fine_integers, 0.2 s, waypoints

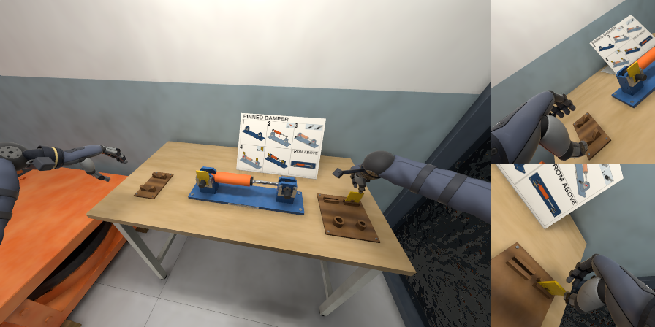R 606 -433 106, -5 -37 -93, 99 -14 0, 15, tips 15 32 125, 23 62 126, 6 62 125, -10 40 66, -21 39 60. L 579 478 203, 26 -25 -93, -88 34 -34, 62, tips 15 -9 124, 21 -86 125, 4 -85 125, -13 -86 121, -27 -88 109. Head 1 37. Camera 137 2 569, 80 2 -60, 2 -100 0
60552,-43321,10609,21603,18810,-4182,1517,1533,3177,12468,2345,6195,12560,612,6192,12545,-986,3976,6599,-2137,3918,5976,57938,47850,20276,-16706,25056,-5471,6185,1535,-869,12408,2094,-8562,12530,405,-8546,12498,-1252,-8590,12147,-2718,-8801,10884,234,6450

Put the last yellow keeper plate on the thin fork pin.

60478,-43478,9396,21571,18758,-4163,1493,1529,3249,12474,2346,6156,12481,608,6110,12541,-988,3980,6614,-2101,3913,5949,57950,47859,20261,-16708,25057,-5471,6185,1540,-876,12410,2094,-8614,12523,409,-8593,12493,-1249,-8561,12146,-2721,-8803,10882,238,6450
